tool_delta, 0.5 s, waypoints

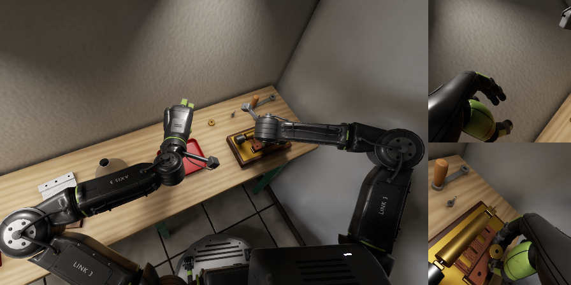R 275 710 410, 0 100 1, 81 -1 59, 21, tips 15 29 125, 24 66 126, 6 64 126, -10 40 63, -21 39 57. L -25 584 407, 1 76 65, -8 65 -76, 33, tips 15 -23 125, 23 -70 125, 6 -71 125, -10 -40 66, -22 -39 60. Base. Camera 799, 9 87 48, 99 -10 0

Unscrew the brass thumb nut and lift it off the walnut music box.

R502503497499502372485t500515496i499490497m500493497r500501496l500500497 L501499500500500500500t500500500i500500500m500500500l500500500 B500500500
